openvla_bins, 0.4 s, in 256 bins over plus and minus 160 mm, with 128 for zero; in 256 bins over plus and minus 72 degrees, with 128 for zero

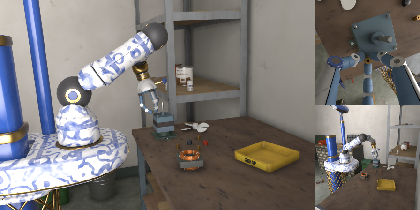R -17 24 1307, 30 95 5, -55 22 -81, 13, tips 0 -14 146, 14 7 147, -12 8 145. Base. Camera 420, -5 -98 -21

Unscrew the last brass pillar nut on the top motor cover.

128 128 128 154 212 132 35 128 125 128 130 129 127 127 129 128 128 128 128
